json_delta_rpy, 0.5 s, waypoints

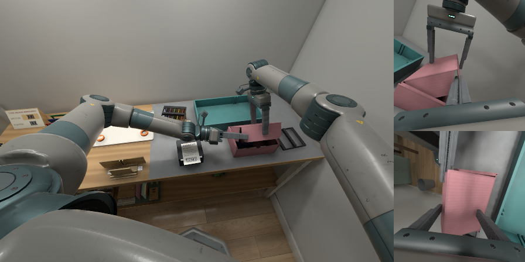R 692 -70 146, -28 -33 -90, 80 44 -41, 107. L 601 -18 153, 36 -92 -14, -62 -35 70, 2. Base. Head 21 51. Camera 128 29 729, 58 22 -78, 36 -93 0

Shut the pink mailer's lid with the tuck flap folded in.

{"right": {"position": {"x": -0.5, "y": 2.5, "z": -0.2}, "rotation": {"roll": 0.0, "pitch": -0.1, "yaw": -0.1}}, "left": {"position": {"x": -5.4, "y": 2.4, "z": 3.2}, "rotation": {"roll": 0.1, "pitch": -0.4, "yaw": -0.5}, "grip": 0.10}, "base": {"forward": 0.0, "left": 0.1, "turn_left": 0.0}, "head": {"pan": -0.1, "tilt": 0.0}}
